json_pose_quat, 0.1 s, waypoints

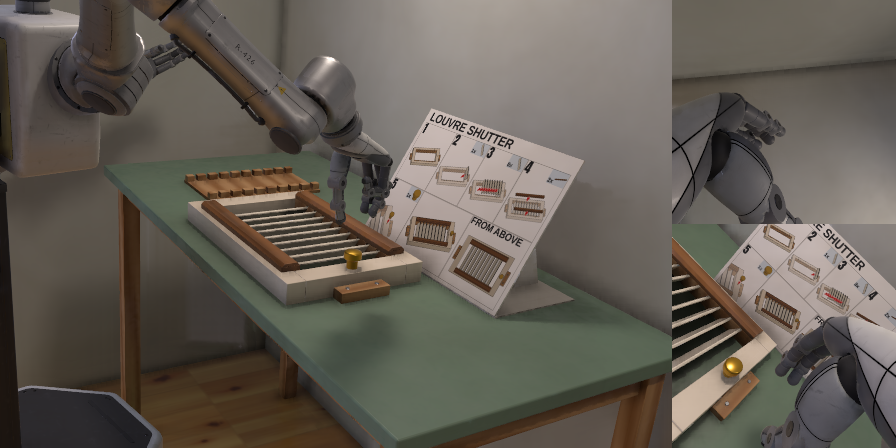R 287 -644 175, 0 0 -100, 100 5 0, 53, tips 13 16 134, 26 86 135, 7 85 135, -11 44 71. L 517 282 299, 47 -69 56, -85 -52 8, 104, tips 9 10 133, 25 -112 135, 6 -113 135, -11 -113 131. Base. Camera -582 -1493 577, 66 67 -33, 73 -68 8
{"right": {"position": [0.287, -0.644, 0.175], "rotation": [0.001, 0.688, 0.726, 0.001], "gripper": 0.053, "thumb": [0.013, 0.016, 0.134], "index": [0.026, 0.086, 0.135], "middle": [0.007, 0.085, 0.135], "ring": [-0.011, 0.044, 0.071]}, "left": {"position": [0.517, 0.282, 0.299], "rotation": [0.449, 0.427, -0.201, 0.759], "gripper": 0.104, "thumb": [0.009, 0.010, 0.133], "index": [0.025, -0.112, 0.135], "middle": [0.006, -0.113, 0.135], "ring": [-0.011, -0.113, 0.131]}, "base": [0.000, 0.000, 0.000]}

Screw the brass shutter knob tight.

{"done": true}
